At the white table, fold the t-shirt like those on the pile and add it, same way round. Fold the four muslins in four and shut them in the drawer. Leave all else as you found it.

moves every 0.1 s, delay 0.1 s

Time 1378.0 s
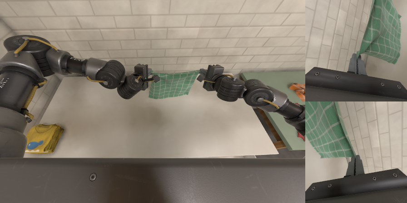C557 R570608369486540591500409540002e645591283 L501607370534538586500591459002e412558330 E500557

hold
hold
hold
hold
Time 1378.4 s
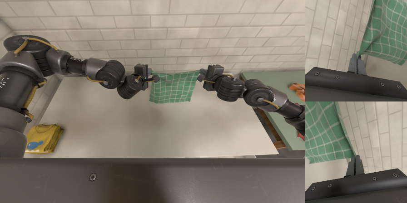C557 R569608369486540591500409540002e644591283 L501607370534538586500591459002e412558330 E500557

hold
hold
hold
hold
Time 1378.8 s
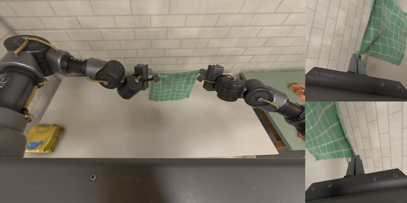C557 R569608369486540591500409540002e644591283 L501607370534538586500591459002e412558330 E500557

hold
hold
hold
hold
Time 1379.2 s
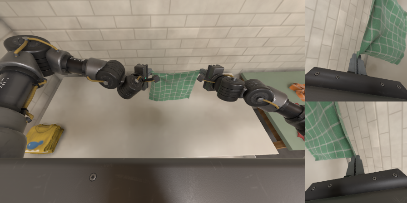C557 R569608369486540591500409540002e644591283 L501607370534538586500591459002e412558330 E500557

hold
hold
hold
hold
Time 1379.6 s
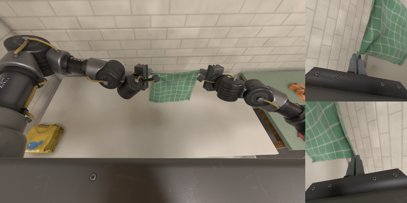C557 R569608369486540591500409540002e644591283 L501607370534538586500591459002e412558330 E500557

hold
hold
hold
hold
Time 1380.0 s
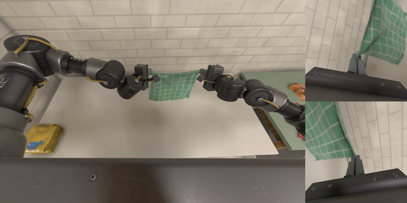C557 R569608369486540591500409540002e644591283 L501607370534538586500591459002e412558330 E500557

hold
hold
hold
hold
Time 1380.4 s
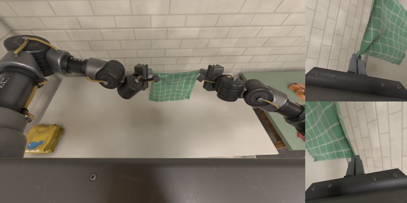C557 R569608369486540591500409540002e644591283 L501607370534538586500591459002e412558330 E500557

hold
hold
hold
hold
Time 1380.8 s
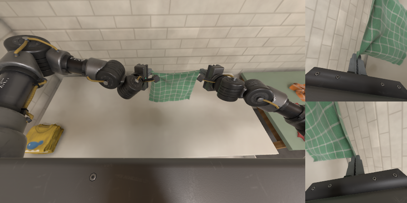C557 R569608369486540591500409540002e644591283 L501607370534538586500591459002e412558330 E500557

hold
hold
hold
R497504500499500500500 L497504500499499500500
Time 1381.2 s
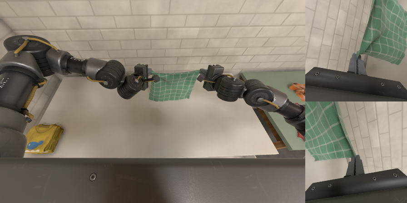C557 R569608369486540591500409540002e644591283 L501607370534538586500591459002e412558330 E500557

R494509501498499500500 L493510500498498501500
R492515501498498500500 L490516499498497501500
R491519501497498500500 L489519497497497501500
R494521499497499500500 L491522494496497501500
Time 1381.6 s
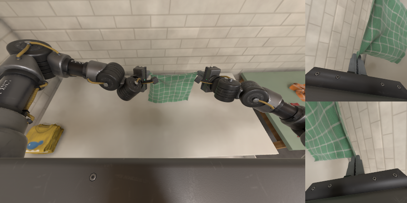C557 R567612370485543589499410543002e643593283 L498612369531540586500590457002e411561329 E500557

R496522496496499500500 L494523491496497500500
R497523490496499500500 L496523488496498500500
R498523485496500500500 L498522484496500500500
R498522482497500500500 L498523483496500500500
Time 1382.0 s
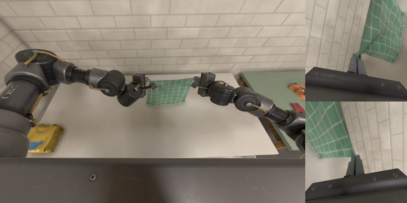C557 R565623366484548586499413549002e641599280 L496623364528546584502587451002e411568328 E500557

R498521482497500499500 L498521483497500500500
R499521482497500499500 L499522482496500500500
R500521483497500500500 L500521483
R500520483497500500500 L500522483497500500500
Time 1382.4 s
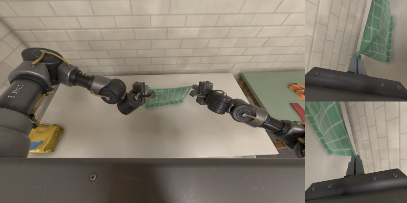C557 R565632359484552584499415552002e641604274 L496632357528550582502585447002e415567330 E500557

R501520482497500500500 L501519483497501500500
R502521481497500500500 L500523481495500500500
R501520482497500500500 L500520482
R500520482497500500500 L499521482497500500500
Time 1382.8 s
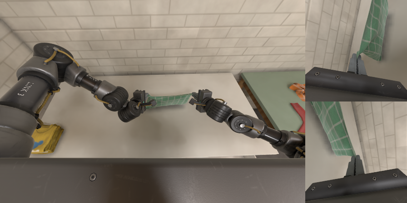C557 R565640352484555582499417556002e640609266 L496640350529554579502583444002e422567331 E500557

R500520482497500500500e497509485 L501519483497500501500
R501520482497500500500e497509485 L501522482496500501500
R500520482e497509484 L499521482497500500500
R500520482498500499500e496510484 L500518483
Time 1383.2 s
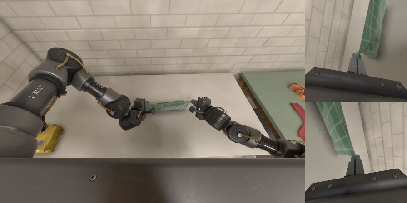C557 R565648344483558579499419559002e640612259 L497648342529557577501580441002e430568332 E500557

R501521482497501499500e496510484 L500521481497500500500
R501520482497501500500e496508484 L501520482497500500500
R500520482497500500500e497507484 L500521482497499500500e511519496
R499519483 L499519483498500500500e510519496
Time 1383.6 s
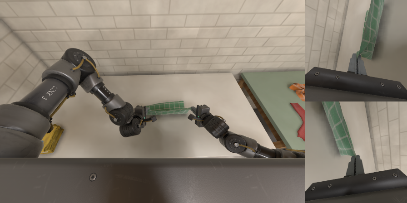C557 R566656337484561578499421562002e638615255 L496656336529559576502579438002e436571332 E500557

R499517485498500500500 L500517484498500500500e508518495
R500513487 L501513487498500500500e505515496
R501510491498500500500 L500510491e502512496
R500506495 L499506495499500500500
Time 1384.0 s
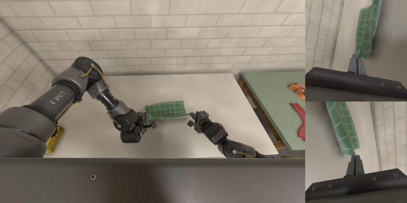C557 R566663331484563576499423564002e637618248 L496663329529561574502577436002e441579330 E500557

hold
hold
hold
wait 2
B496500500
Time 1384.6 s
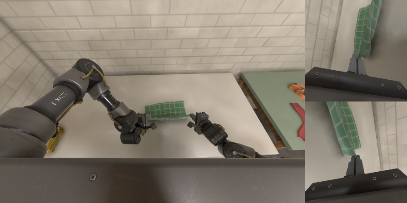C557 R566664331484564575498423564002e637618248 L496663329529561574502577436002e441579330 E500557

L500500500 B484500500
B468500500
B455500501
B449500502
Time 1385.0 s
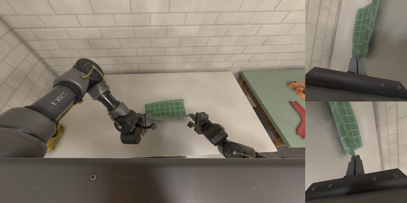C557 R565664330484564575498424565002e637618243 L496664328529562573502576435002e441579325 E500557

B452500502
B460500501
B476500501
hold
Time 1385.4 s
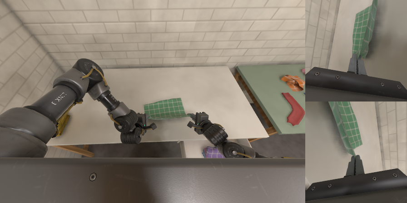C556 R566663332484563576499423564002e637618249 L497663330529561574502577436002e441580331 E500557

hold
hold
R500500500
hold
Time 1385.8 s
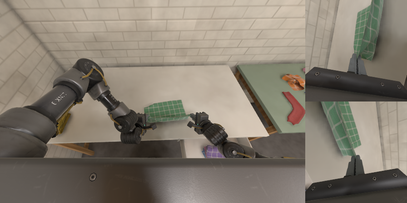C557 R566664330484564575499424565002e637618247 L496664328529561574502577436002e441579329 E500557

hold
hold
hold
hold
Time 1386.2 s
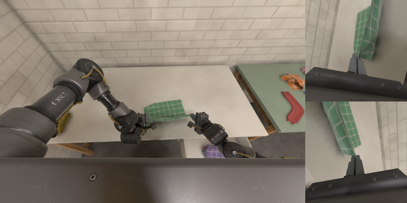C557 R566663331484564575498423564002e637618249 L496663329529561574502577436002e441579331 E500557

hold
hold
R500503497 L500503497
R500507494499500500500 L500507494499499501500
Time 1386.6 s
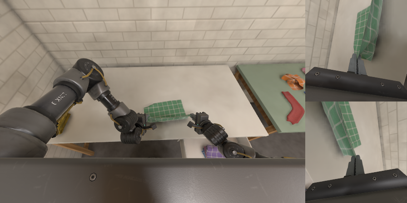C557 R566664331484564575499423564002e637618248 L496663329529561574502577436002e442579330 E500557

R501512491498500500500 L500511490498499501500
R500514489498500500500 L499514488498498501500
R500516487498500500500 L501515486498499501500
R501517486497500500500 L501517484497498502500
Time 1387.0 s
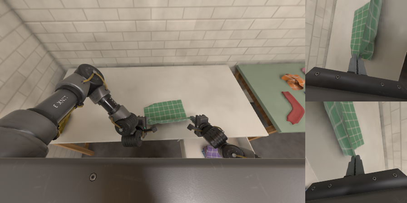C557 R566669327484565574499425566002e636619244 L497668325526563573502575434002e440588327 E500557

R501517486497500499500 L501517484497498502500
R501518486497500499500 L500517484497498501500
R501517486497500500500 L500516483497499501500
R501516487 L501516483
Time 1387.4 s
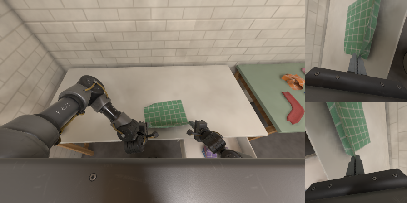C557 R566676321485568571498428569002e636619241 L497675318523566571502573431002e439597323 E500557

R501516487498500500500 L501517483498500500500
R501516488497500500500 L501516483497500500500
R501516488497500500500 L501516483
R501515488497500500500 L500516483497500500500
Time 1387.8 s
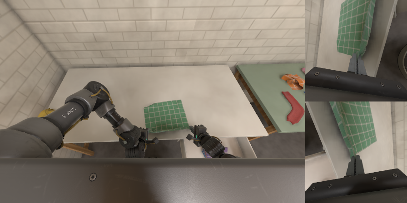C557 R566682317484570569498430571002e635620239 L497682312523569569502571429002e442600321 E500557

R501514487 L500516482
R502514487498500499500 L501515482498500500500
R502513488 L501513483498500500500
R501510489498500500500 L501511483498500500500
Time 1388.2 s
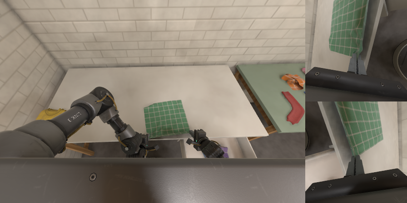C557 R567688311485572567498432573002e635620236 L498688304523571567502569427002e447605317 E500557

R501508491 L500509486
R501506494 L500507490
L500504495499500500500e499507495
R500501499 Le497505497
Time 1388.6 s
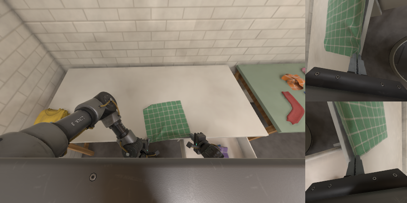C557 R568692307484574566498433574002e634621234 L498692299523572566502567426002e449610314 E500557

hold
hold
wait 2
R500500499
R500500499499500500510 L499500499500500500510
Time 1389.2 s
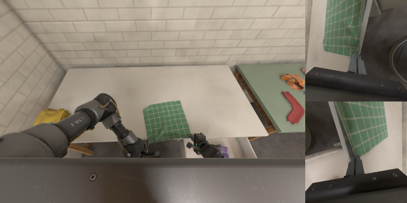C557 R568692307485574566498433574002e634621234 L498692298523572565502567426002e449610313 E500557

R500499498498500500500 L499500498498500500500
R501498498496500500500 L499500497496500500500
R500499498495500500500 L499499498495500500500
R500499498495500499500 L499499497495500500500
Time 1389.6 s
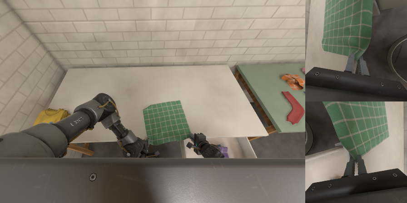C557 R568692307484575564498435576012e635620235 L498692298523574564502565424012e447610314 E500557

R500500495494500500500 L497500494494500500500
R501500491494499500500 L494500491493500500500
R502500490493499500500 L493499490492500500500
R502500490493500500500 L493499490492500500500
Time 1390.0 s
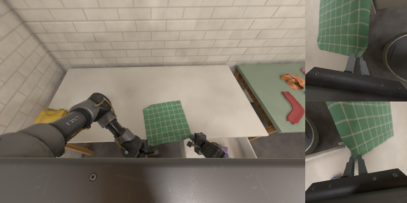C557 R568691305485580558498441581012e637618237 L496692295522579557502558419012e442610314 E500557

R502499491493500500500 L493499491493500499500
R502499491492500500500 L492498492493500499500
R501497491491502500500 L490496494493497499500
R499495492492505499503 L488494496493494499504
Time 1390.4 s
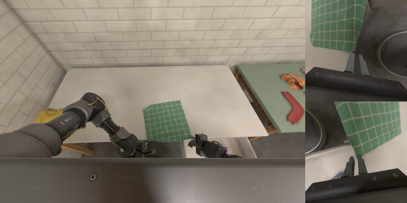C557 R569691301485586549498450587012e641614240 L493692292523585548502549413012e435610314 E500557

R497493495494507498500e499500512 L487492500494491498500
R494491499496508499505e495504510 L488490504496488497504
R493490501497510499500e491509506 L489489508497486497500
R492489501498511498500e488513504 L489489510498485498503
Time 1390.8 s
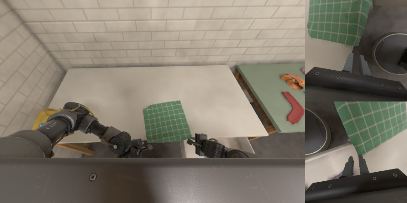C557 R568688299491590542507459591017e640615245 L488688292519588543517540410018e411620298 E500557

R490489501498511498500e484516503 L488489511498485498500
R489490501497511498504e478522492 L488488512498485497503
R489491502497512498500e472526484 L488488513498485496500
R488491502497512498500e472525489 L488489514498484497500
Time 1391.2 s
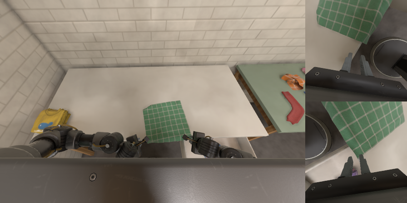C557 R564684299500592539520462590021e631624242 L482684296512589543537536414024e400629277 E500557

R488491503498511498500e475520501 L488490514498484497500
R488491503498511498504 L488490515497484497504
R487493503498510500500 L488491516498485497500
R486493502498509501500 L487492515499484497500
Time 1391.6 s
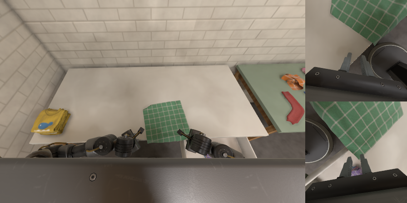C557 R558680300508593535534464587025e621631243 L477680302506591541557530424028e399635258 E500557

R485493502499508503500 L487491518501484496500
R483493503500507505504 L487492520501485495503
R482493503500506505500 L486493522501485496500
R481493503500506505500 L486493522501484496500
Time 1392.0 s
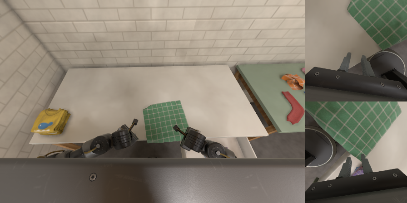C557 R553678301508594533544467583029e615634243 L472677308503591542572527436031e399636255 E500557

R479494503500506505500 L485493523502484496500
R478494503500506505503 L484493524501485496503
R477494503500506505500 L484494524501485496500
R477495503500506506500 L485495523501484496500
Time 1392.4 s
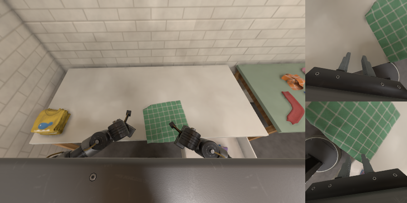C557 R544675302504594533554470579032e608638246 L465675318499590543586523454034e402637253 E500557

R476495504500506506500 L485494523501484496500
R477496504500506505504 L486495522501485496503
R477497503499506505500 L486497520501485496500
R476497503499505505500 L486497519501485496500
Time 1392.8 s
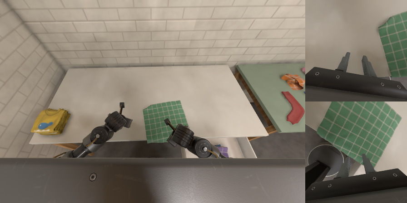C557 R533673304499595533563475573036e598641249 L458672328494590543596517478037e407639253 E500557

R476497503499504505500 L487497516501485497500
R476498503500503505500 L487498515502484498500
R476499502499502505500 L487498514502484498500
R476499502499502505503 L488499513501484497503
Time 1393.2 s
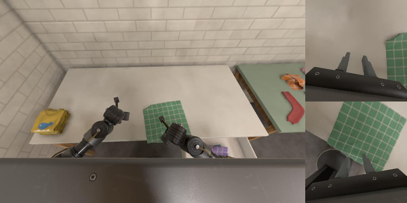C557 R523672305494595532569481570036e590643251 L453672335488590543599513500037e406638258 E500557

R476499502498502504500 L488499512501485497500
R476498502498501504504 L488498512501485498504
R475499501499501504500 L489498511501484498500
R474499501499501505500 L489499511502484497500
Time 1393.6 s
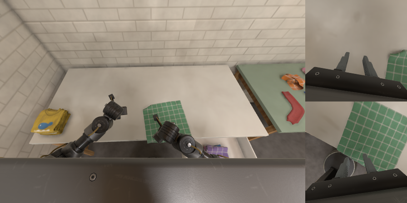C557 R515671306490595529571487569041e583644252 L449671340483590541598509520041e406637261 E500557

R475499501498501504500 L489500510502485497500
R474499500498501504500 L489499510501484498500
R473499500499501504500 L490499509501484498500
R473499500499501505503 L491499509501485498503
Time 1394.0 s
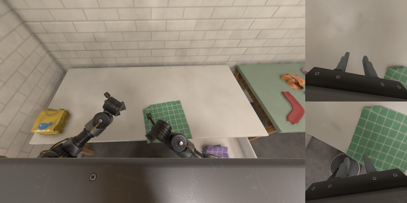C557 R502671306484595527573493568041e573645254 L443671345476589538589505545041e406635268 E500557

R475500500499501505500 L491500507501486498500
R477500500498501504500 L491499506501487498500
R481499500499501503500 L493499504501489498500
R486499500499501502500 L495500503501492498500
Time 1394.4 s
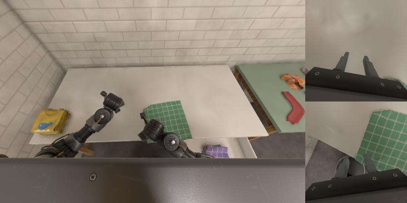C557 R492671306479594525575499566044e566645254 L440670348472590534579501562044e406634271 E500557

R493500500
R498500500 L500500500500499500500
hold
hold
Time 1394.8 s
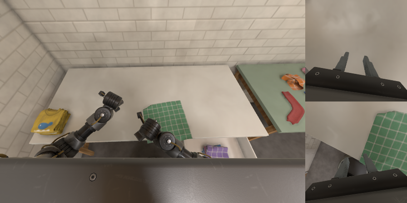C557 R489671306478594525575500566044e564645254 L439671348471590533575500566044e407634271 E500557

hold
B500500497
B501500487
B502500473
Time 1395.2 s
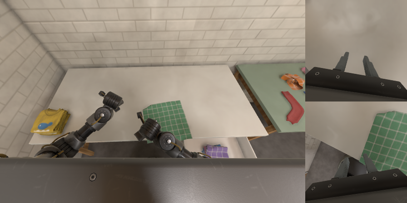C557 R489671306478594525575500566044e564645254 L439671348471590533575500566044e407634271 E500557

L502499501 B502500459
R502500501 B503500449
B504500439
R501500500 L501500500 B504500431
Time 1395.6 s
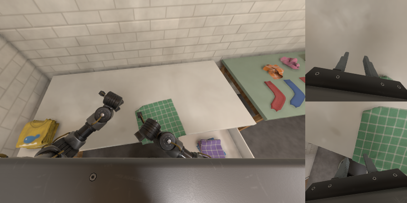C557 R490671306478594525575500566044e565645254 L439670348471590533575500566044e407634271 E500557

B504500426
L501500500 B504500425
B504500427
B504500430
